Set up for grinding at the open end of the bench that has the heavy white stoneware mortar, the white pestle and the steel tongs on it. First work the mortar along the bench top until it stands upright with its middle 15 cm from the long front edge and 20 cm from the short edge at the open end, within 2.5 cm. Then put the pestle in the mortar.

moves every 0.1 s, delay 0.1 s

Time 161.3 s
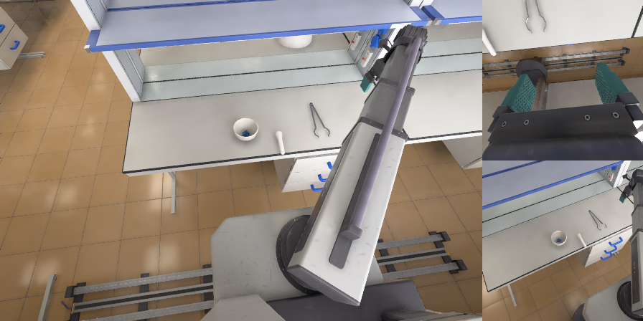C560 R627645418505600508597494523094e612596392

hold
R495500499501499501500
R487500496502497502500
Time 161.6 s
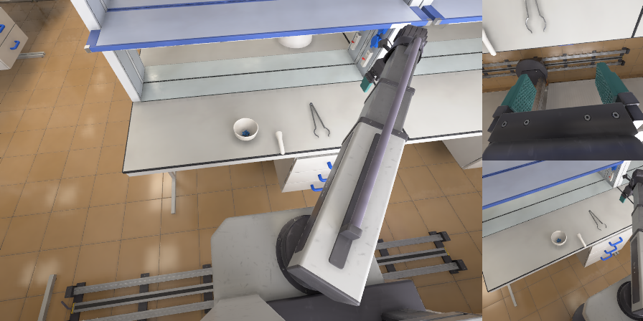C560 R626645418504600508597494524094e611596392

R472499492505493505500
R456498487509488508500
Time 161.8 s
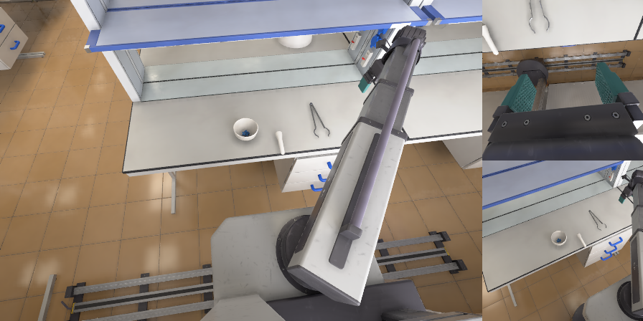C560 R621645416501599511596496528094e608596389

R444496483511485510500
R437494481512484512500
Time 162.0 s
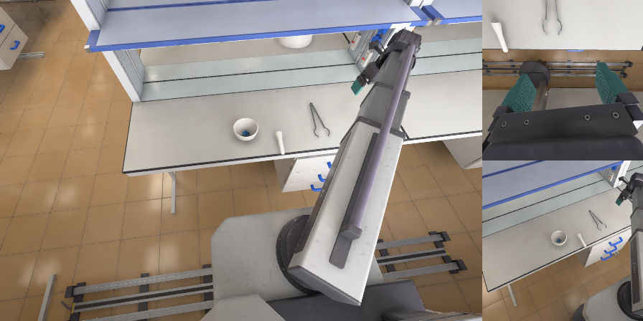C560 R610644413493598518593500537094e601596382

R435492481512483512500
R434490480513483513500
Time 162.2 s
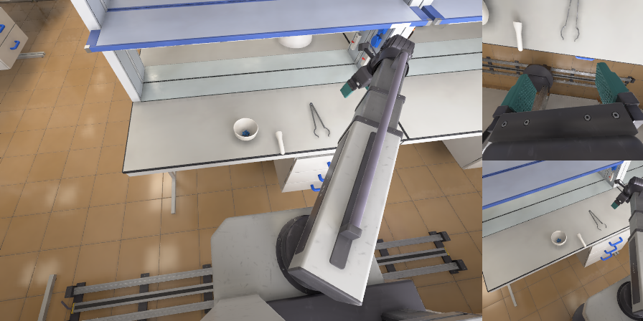C560 R597643409483595525588504548094e594596375

R433489479513482513500
R434487479513483513500
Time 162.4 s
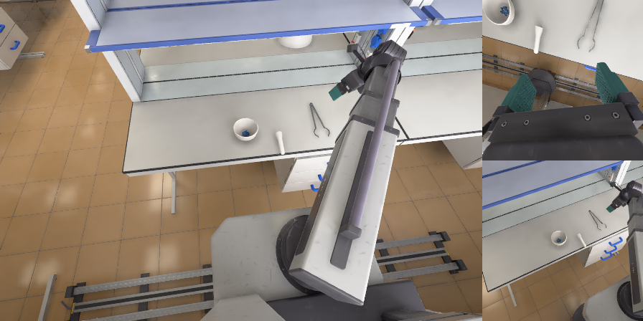C560 R584641405471591531581506559094e587596367

R433485480513483513500
R434483480512483513500
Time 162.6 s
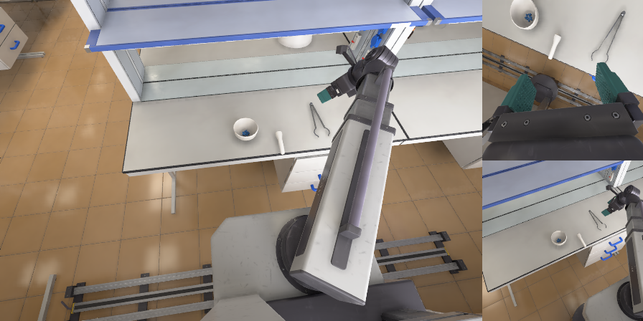C560 R570638401460585534573507568094e580596361

R434482479512482513500
R435481478513482512500
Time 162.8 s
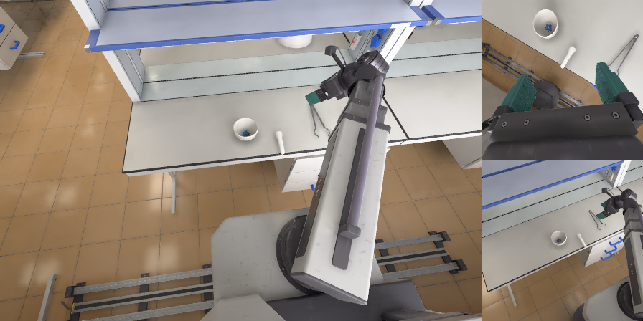C560 R557634397449578536563506577094e573596356

R437480479512483512500
R441480480511484512500
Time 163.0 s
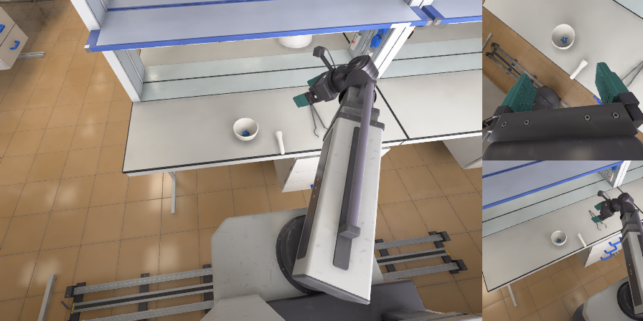C560 R544631392439571536554504584094e566596351

R452483484509487510500
R467488489507491507500
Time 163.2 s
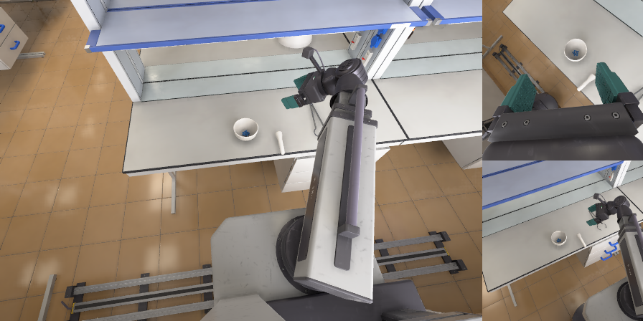C560 R534628388431564534545501589094e561596348

R482493494504495505500
hold
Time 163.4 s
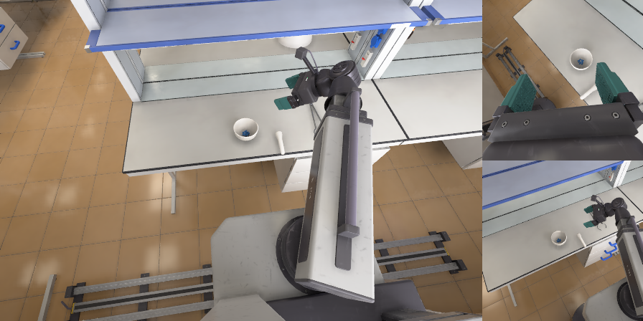C560 R530626387428561533541500591094e558596347

R498499499
R500499500
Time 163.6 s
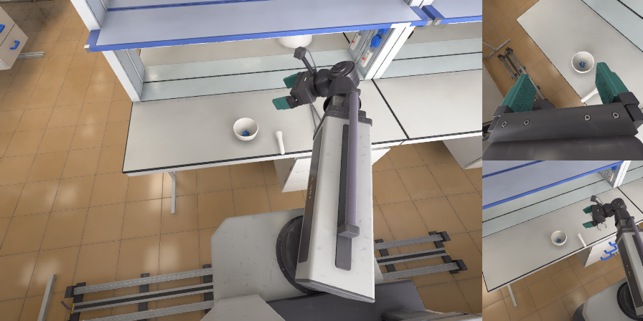C560 R529626387427560533541500591094e558596347

hold
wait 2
R500501500
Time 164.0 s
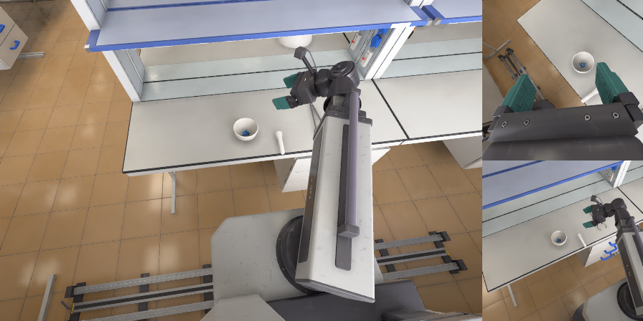C560 R529626387427560533541500591094e558596347

R500504500e500503500
R500508500e500508500
R500513500e500513500
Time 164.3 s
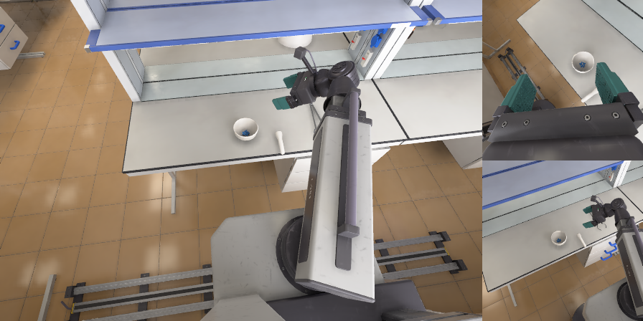C560 R529626387427560533541500591094e558597347

R500516500e500516500
R500520500e500520500
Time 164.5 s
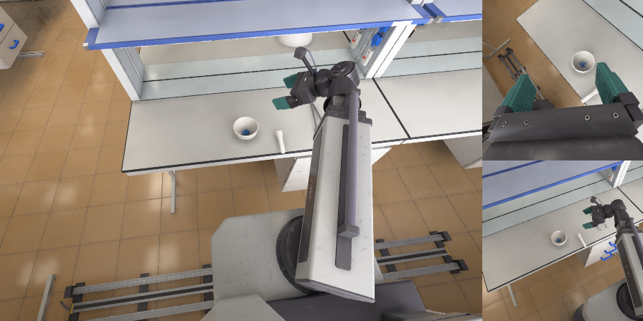C560 R529626387427560533541500591094e558597347

R500524500e499522501
R500528500e499524501
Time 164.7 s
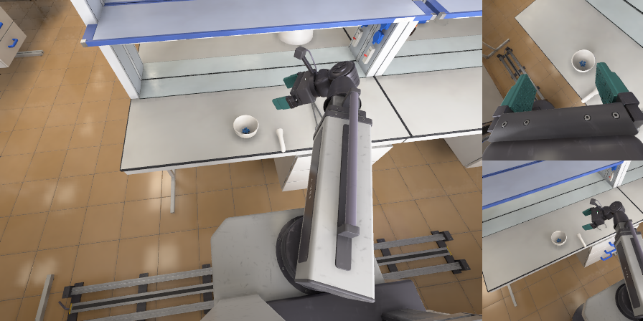C560 R529626387427560533541500591094e558598347

R500531500e498524501
R500530500e498523501
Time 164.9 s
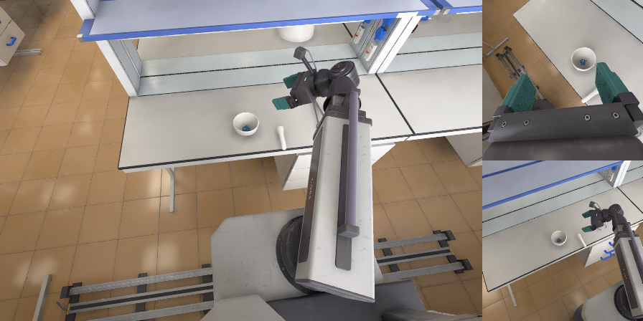C560 R529626387428561533541500591094e558598347

R500529500e499524501
R500527500e500524500
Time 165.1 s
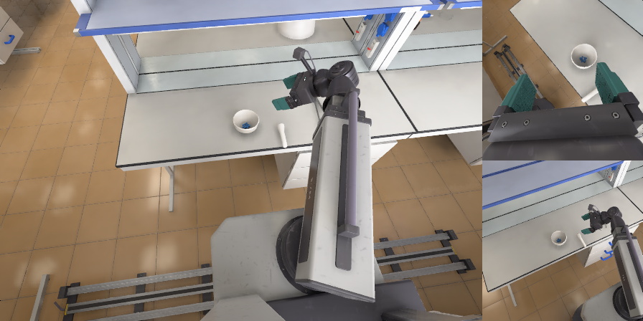C560 R529626387428562532541500591094e558598347

R500528500e499523500
R500528500e500523500
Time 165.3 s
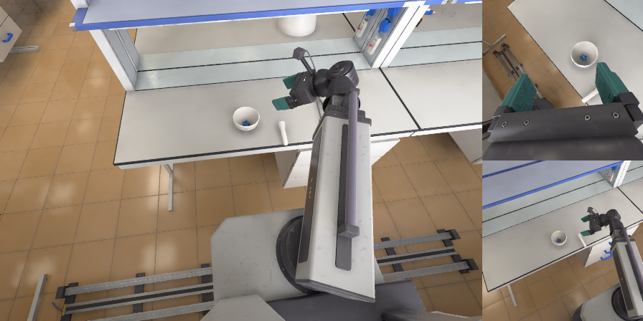C560 R529626387428562532541500591094e558598347

R500528500e500523500
R500528500e500524500
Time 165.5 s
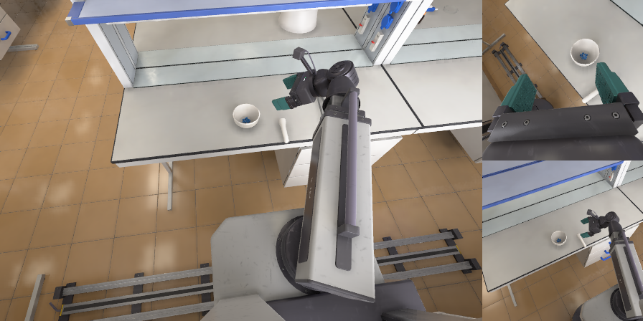C560 R529626387428562532541500591094e558598347

R500528500e500524500
R500528500e500524500
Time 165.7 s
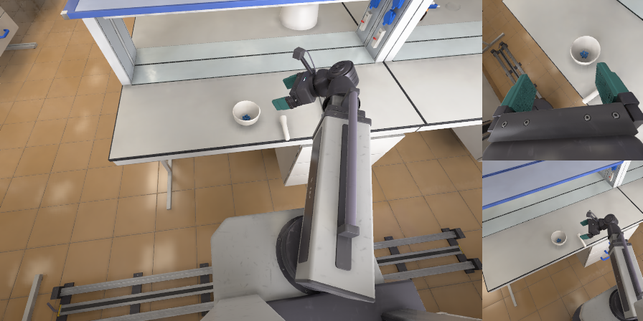C560 R529626387428562532541500591094e558598347

R500528500e500524500
R500527500e500523500
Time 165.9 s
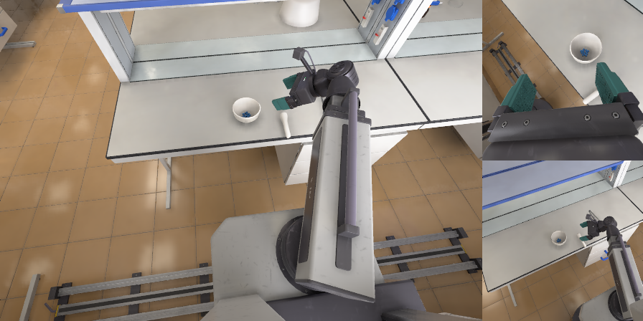C560 R529626387428562532541500591094e558598347

R500527500e500523500
R500527500e500524500
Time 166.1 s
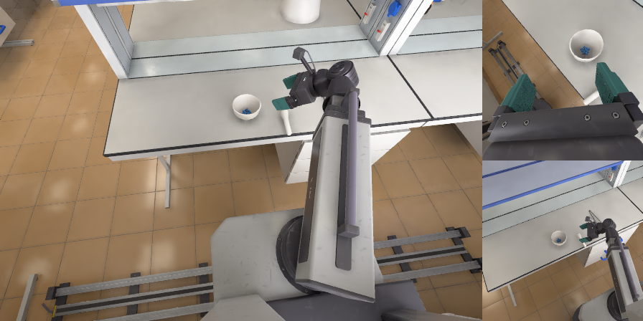C560 R529626387428562532541500591094e558598347

R500527500e500524500
R500528500e499524500
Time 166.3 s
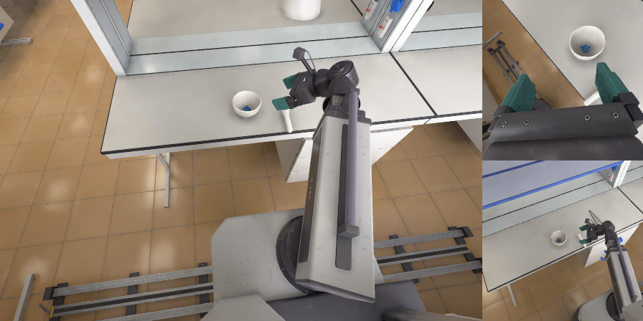C560 R529626387428561532541500591094e558598347

R500528500e500523500
R500529500e499524501
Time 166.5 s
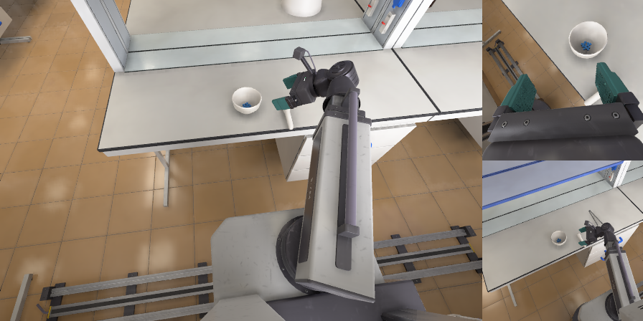C560 R529626387428562532541500591094e558598347

R500527500e500523500
R500527500e500524500
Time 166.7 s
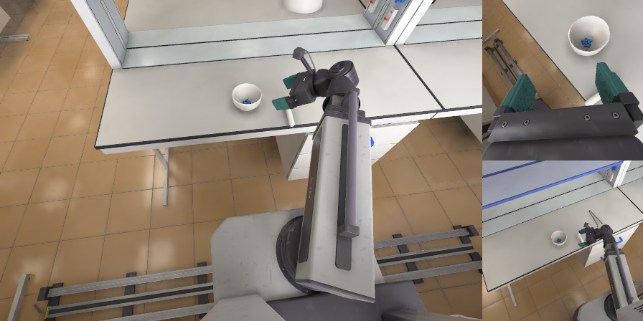C560 R529626387428562532541500591094e558598347

R500528500e500523500
R500528500e500524500
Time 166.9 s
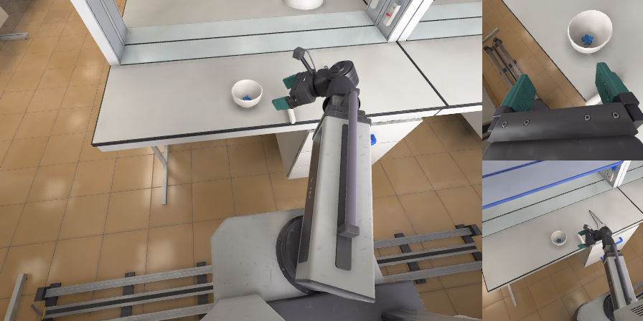C560 R529626387428561532541500591094e558598347

R500527500e500523500
R500527500e500523500
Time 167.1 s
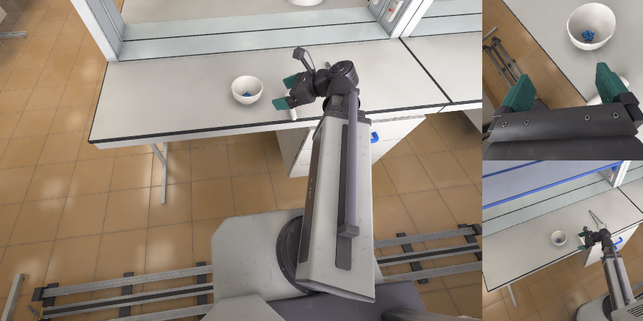C560 R529626387428562532541500591094e558598347

R500526500e500523500
R500523500e501523500
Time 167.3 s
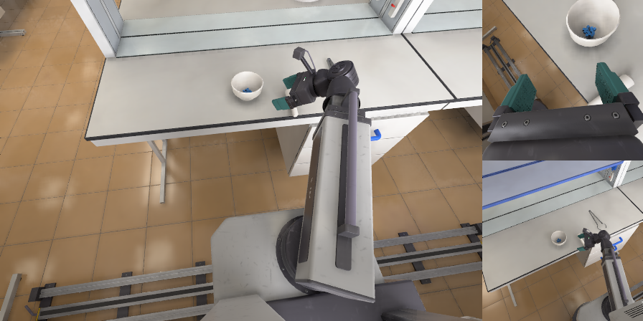C560 R529626387428561532541500591094e558598347

R500519500e502521499
R500514500e501515500
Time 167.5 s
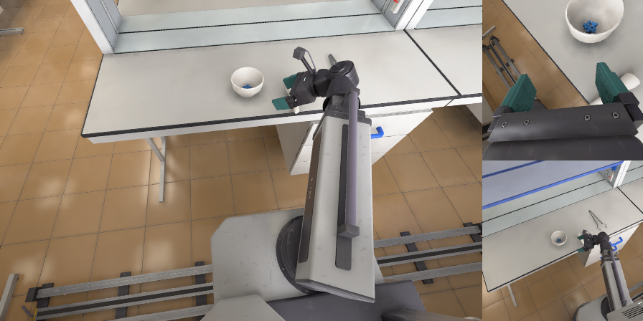C560 R529626387427560533541500591094e558597347

R500508500e500508500
R500504500
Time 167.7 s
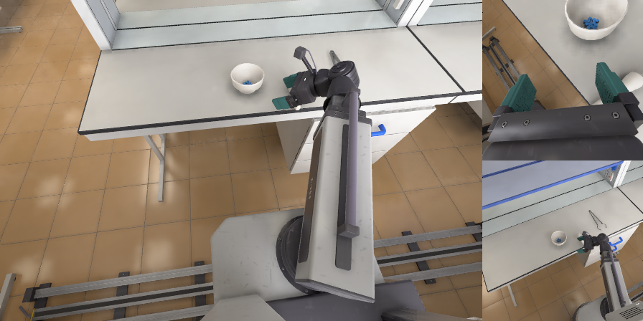C560 R529626387427560533541500591094e558597347

hold
hold
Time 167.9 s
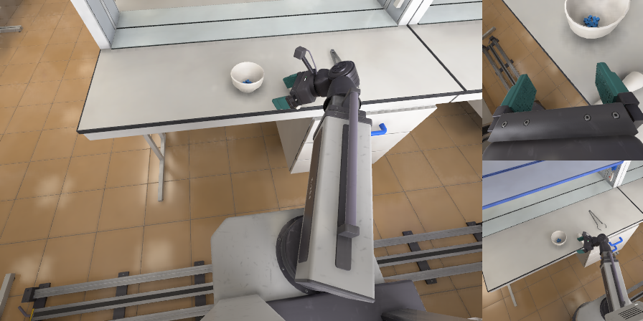C560 R529626387427560533541500591094e558596347

hold
R500501500
R500507500e500507500
R500517500e500516500
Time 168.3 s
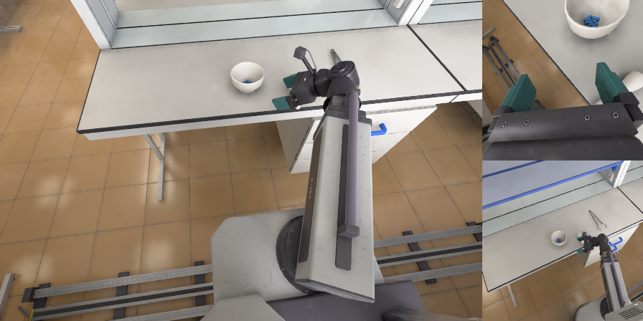C560 R529626387427560533541500591094e558597347

R500525500e500523500
R500527500e500524500
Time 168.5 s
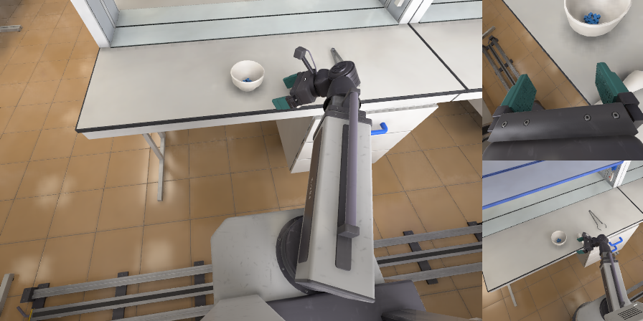C560 R529626387427560533541500591094e558598347

R500525500e500524500
R500519500e500519500
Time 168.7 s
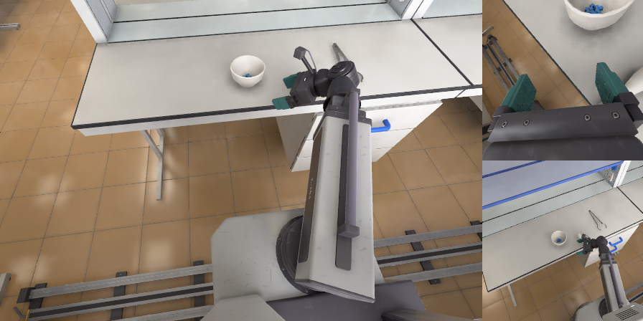C560 R529626387427560533541500591094e558598347

R500510500
hold
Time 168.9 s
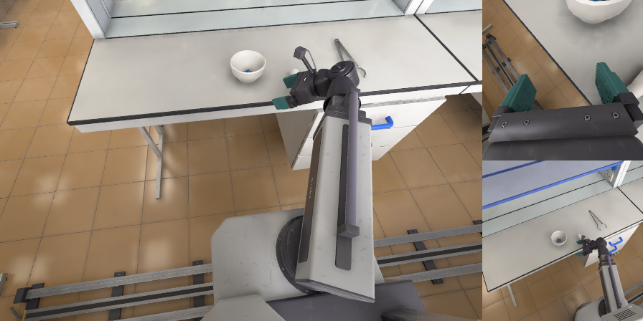C561 R529626387427560533541500591094e558596347

hold
R497500508
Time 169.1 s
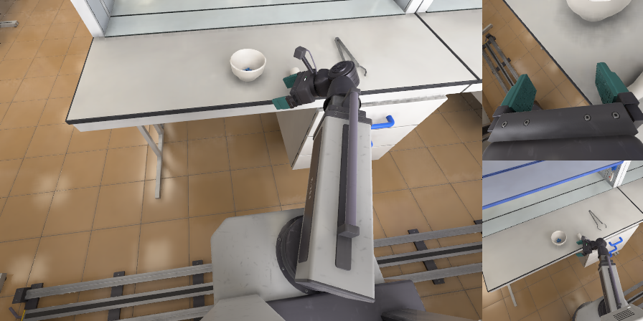C560 R529626387427560533541500591094e558596347

R494499517501500501500
R489497529501499503500
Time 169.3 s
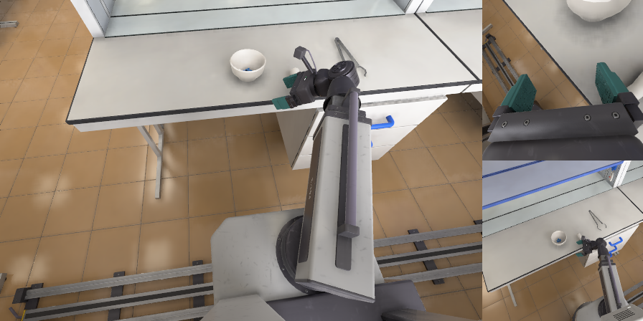C560 R528626389427560533541500591094e558596350

R486495537502499504500
R485494540502500504500
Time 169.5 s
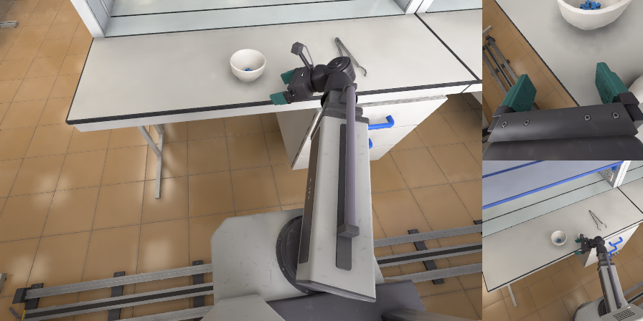C560 R526625395425558533540500592094e556596357

R485494538502500504500
R485496536
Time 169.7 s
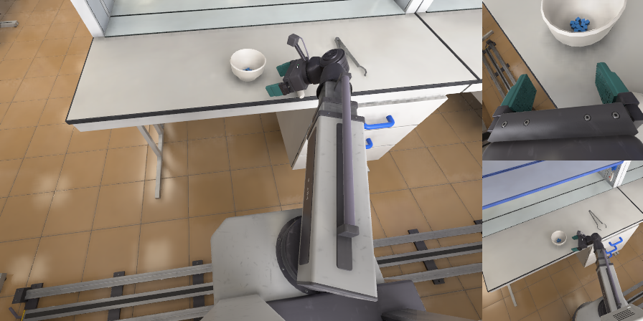C560 R523623403424556533540500592094e555596364

R483499533500500500500
R482505524498500496500
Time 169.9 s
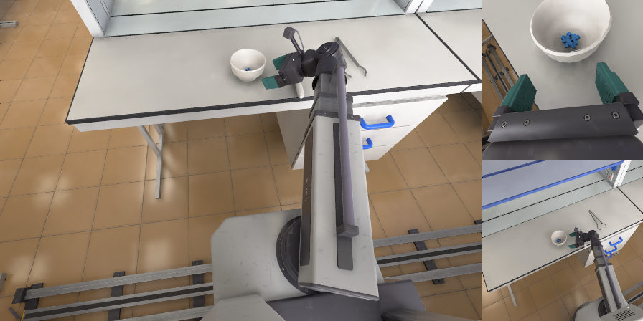C560 R520623411423554533540500592094e552596371

R481510515497500493500
R480510507497499493500
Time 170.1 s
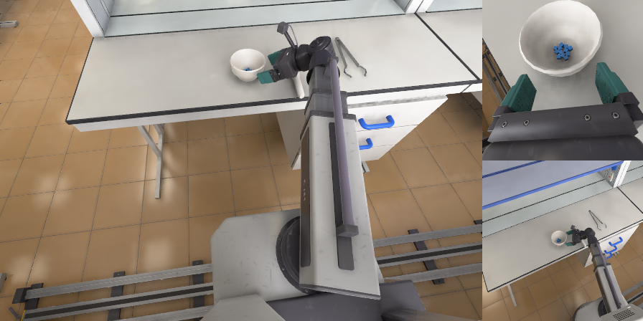C560 R516624415425558532540500592094e548596375

R478509503498499495500
R473505499499498497500
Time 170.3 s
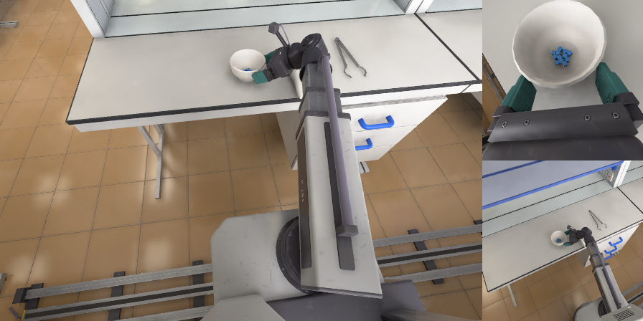C560 R511626416427562530539500592094e544596377

R466502497500498498500
R457500496500497499500
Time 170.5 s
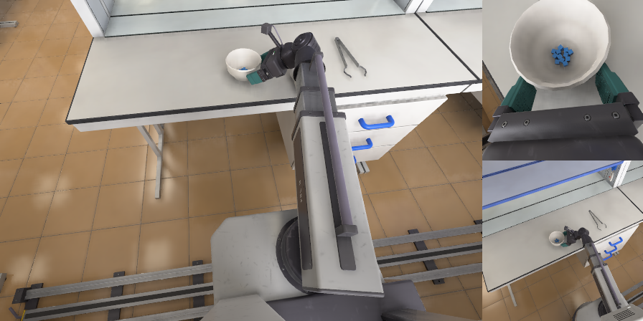C560 R506627416428563529538500593094e538596377

R451500496500496500500
R445500495500495500500
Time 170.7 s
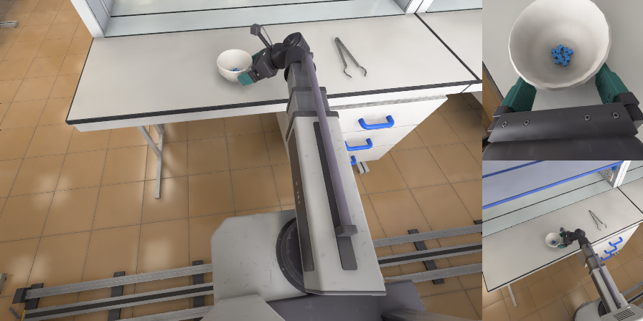C560 R497627415428564528536500593094e531596377

R443500495500495500500
R442499495500495501500
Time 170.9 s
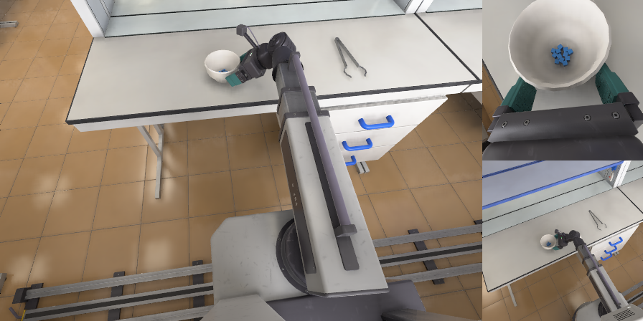C560 R485627414427564525533500594094e521596377

R443499495500495501500
R443499495500496501500
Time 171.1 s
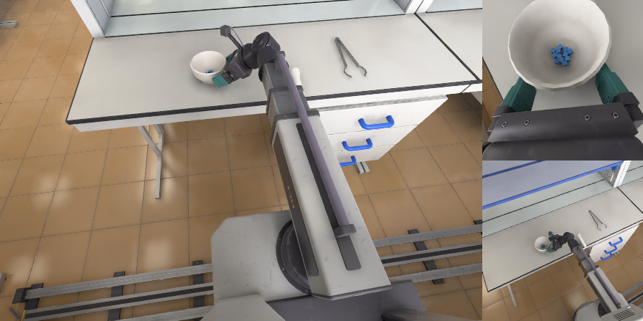C560 R473627413426563523530500596094e512596378

R443500495500496500500
R442500495500495500500
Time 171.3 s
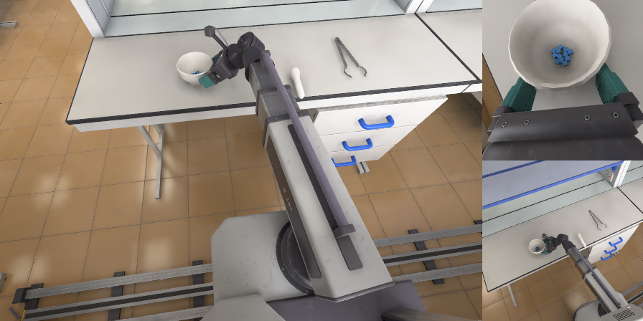C560 R462627412426563521527500596094e503596378

R443500495500495501500
R443499495500495501500
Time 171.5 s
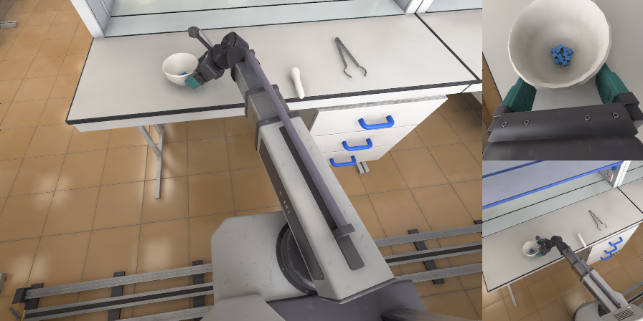C560 R450627411425564518524500597094e493596379

R443499495500495500500
R444499496500496500500
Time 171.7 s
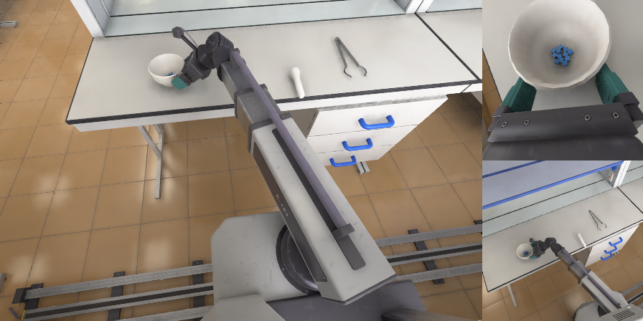C560 R438627410424564516520500598094e483596380

R446499496500496500500
R452499496500496501500
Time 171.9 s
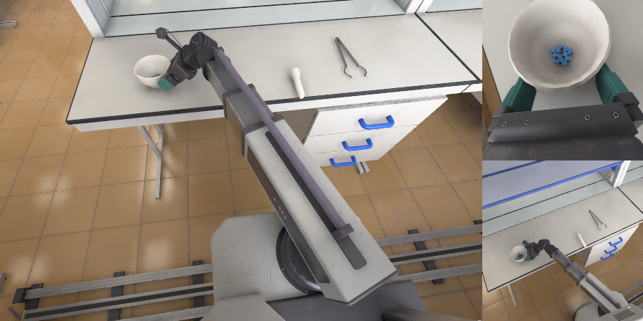C560 R427627409424564514518500598094e474596381

R460499497500496501500
R471499498
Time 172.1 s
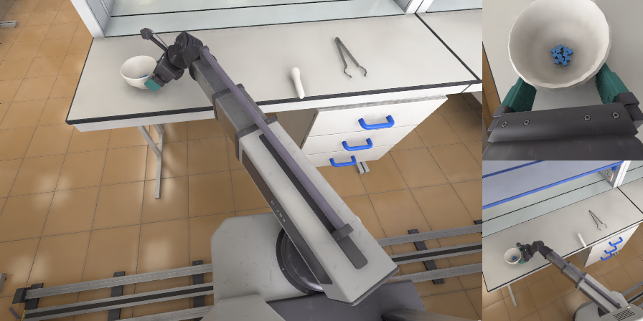C560 R418627408424563512515500599094e466596381

R480500498500498500500
R490500499
